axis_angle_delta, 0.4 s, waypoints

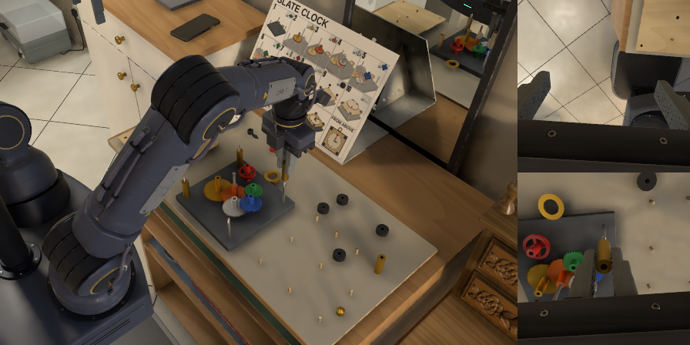R 506 -199 146, 0 0 -100, 1 -100 0, 15. L 364 340 338, 0 0 -100, 0 -100 0, 110. Base. Camera -46 -748 914, 46 53 -71, 76 -65 1

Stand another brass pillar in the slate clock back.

right position: 0.0 0.0 -0.6; rotation: 0.90 0.30 0.31 0.2; gripper: 0.0
left position: 0.0 0.0 0.0; rotation: 0.15 -0.99 0.00 0.1
base: 0.0 0.0 0.0
